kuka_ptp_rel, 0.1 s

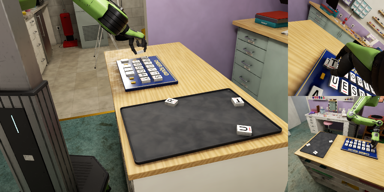R joints -25 50 118 -87 95, 333 -466 954, 4 -12 -99, 33 -93 13, 21, tips 16 21 124, 16 71 125, 6 43 65, -10 41 57. Torso joints 850. Base. Camera -881 -681 1344, 86 15 -48, 14 -99 -7

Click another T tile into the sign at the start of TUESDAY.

PTP_REL {A1 -2.78, A2 1.94, A3 1.04, A4 3.68, A5 4.93}
GRIP(6.2)
SET_middle({middle_x 0.0, middle_y 1.0, middle_z -1.5})
